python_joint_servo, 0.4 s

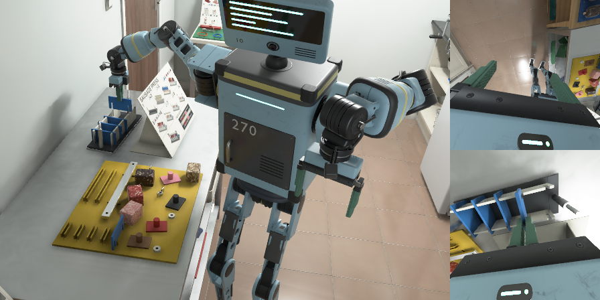R joints 79 126 -118 61 -55 60 -6, -130 -807 154, 0 1 -100, -95 -32 -1, 5. L joints -26 144 38 74 133 -93 19, 479 354 506, 0 0 -100, 0 -100 0, 110. Torso joints 517. Base. Camera 1300 545 1130, -74 -40 -54, -52 85 7
right.servo_j([1.371, 2.206, -2.062, 1.073, -0.957, 1.050, -0.113])
right.gripper.move(0.005)
left.servo_j([-0.462, 2.520, 0.662, 1.288, 2.329, -1.619, 0.324])
left.gripper.move(0.110)
torso.move(0.517)
base.move(0.000, 0.000, 0.000)

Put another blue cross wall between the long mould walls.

right.servo_j([1.431, 2.178, -2.138, 1.040, -0.953, 1.019, -0.127])
right.gripper.move(0.000)
